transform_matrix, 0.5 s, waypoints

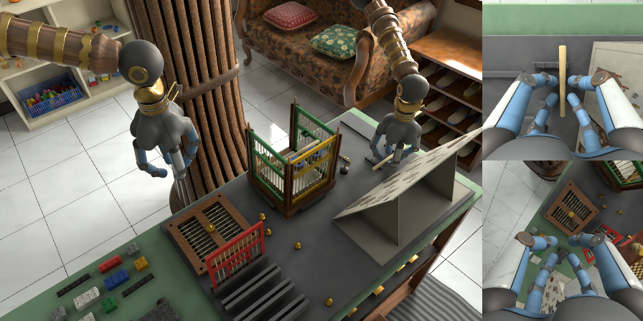R 462 -359 340, 0 0 -100, 100 -8 0, 37, tips 0 -28 179, 28 0 179, 0 28 179, -28 0 179. L 617 332 36, 0 0 -100, 71 71 0, 36, tips 0 28 178, 27 0 178, 0 -28 179, -28 0 179. Base. Camera 1054 -528 973, -58 35 -73, 58 81 -7
right matrix: 0.083 0.997 0.000 0.462 0.997 -0.083 0.004 -0.359 0.004 -0.001 -1.000 0.340; gripper: 0.037; thumb: 0.000 -0.028 0.179; index: 0.028 0.000 0.179; middle: 0.000 0.028 0.179; ring: -0.028 0.000 0.179
left matrix: -0.709 0.705 -0.001 0.617 0.705 0.709 -0.003 0.332 -0.002 -0.002 -1.000 0.036; gripper: 0.036; thumb: 0.000 0.028 0.178; index: 0.027 0.000 0.178; middle: 0.000 -0.028 0.179; ring: -0.028 0.000 0.179
base: 0.000 0.000 0.000

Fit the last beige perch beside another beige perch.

right matrix: 0.083 0.997 -0.001 0.461 0.997 -0.083 0.004 -0.359 0.004 -0.001 -1.000 0.340; thumb: 0.000 -0.028 0.178; index: 0.029 0.000 0.179
left matrix: -0.709 0.705 0.003 0.618 0.705 0.709 -0.002 0.332 -0.003 0.001 -1.000 0.034; gripper: 0.027; thumb: 0.000 0.024 0.178; index: 0.023 0.000 0.178; middle: 0.000 -0.023 0.179; ring: -0.024 0.000 0.179
